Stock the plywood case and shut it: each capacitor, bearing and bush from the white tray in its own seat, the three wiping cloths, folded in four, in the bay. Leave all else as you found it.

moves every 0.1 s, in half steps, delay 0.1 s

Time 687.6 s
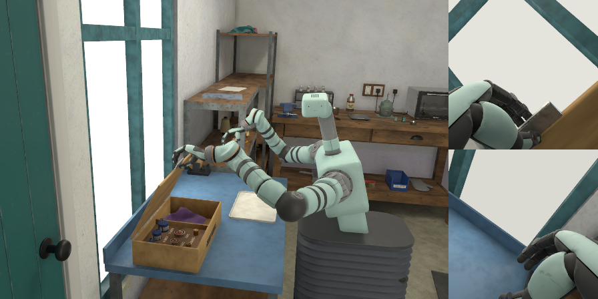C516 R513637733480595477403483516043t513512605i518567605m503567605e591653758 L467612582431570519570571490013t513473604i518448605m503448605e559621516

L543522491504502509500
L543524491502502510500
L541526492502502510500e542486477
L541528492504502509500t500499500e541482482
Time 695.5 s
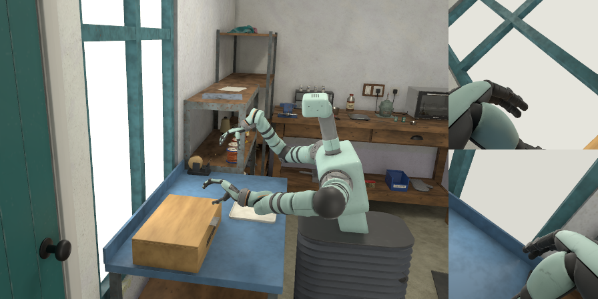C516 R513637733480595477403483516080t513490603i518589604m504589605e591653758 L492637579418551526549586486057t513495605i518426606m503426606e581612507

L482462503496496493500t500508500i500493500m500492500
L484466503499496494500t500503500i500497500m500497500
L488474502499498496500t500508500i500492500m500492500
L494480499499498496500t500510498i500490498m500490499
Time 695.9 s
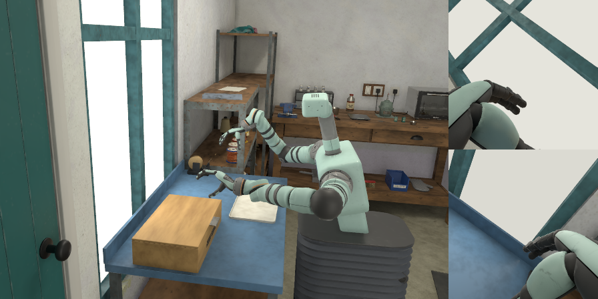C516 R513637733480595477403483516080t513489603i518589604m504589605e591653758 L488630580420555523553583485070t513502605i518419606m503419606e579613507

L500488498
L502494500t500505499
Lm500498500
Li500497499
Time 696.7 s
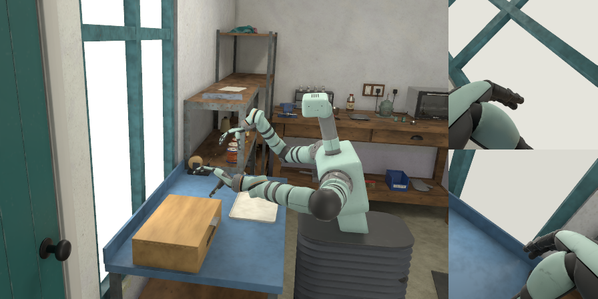C516 R513637733480595477403483516080t513489603i518589604m504589605e591653758 L488629580420556522554583486081t512510603i518412605m503410605e579614507

hold
L504496497
hold
hold
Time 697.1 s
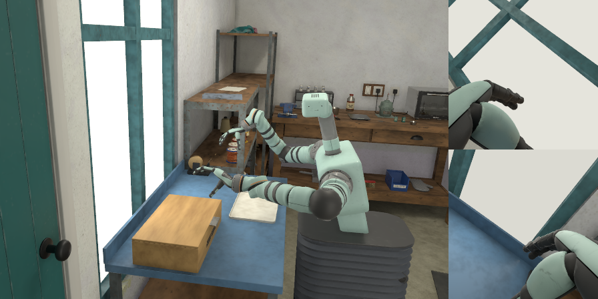C516 R513637733480595477403483516080t513489603i518589604m504589605e591653758 L488629580420556522554583486081t513510603i518412605m503410605e579613507

hold
hold
hold
hold
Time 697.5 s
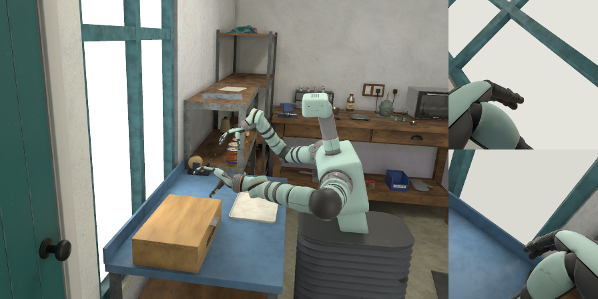C516 R513637733480595477403483516080t513489603i518589604m504589605e591653758 L488629580420556522554583486081t513510603i518412605m503410605e579613507

hold
hold
hold
hold
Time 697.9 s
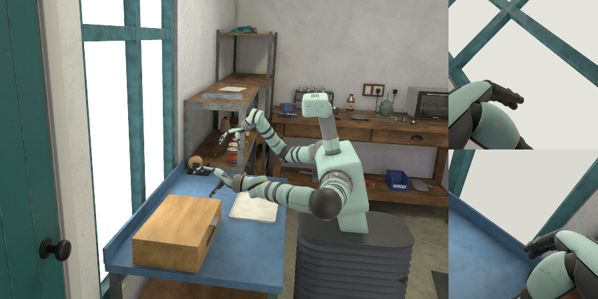C516 R513637733480595477403483516080t513489603i518589604m504589605e591653758 L488629580420556522554583486081t512510603i518412605m503410605e579613507

done
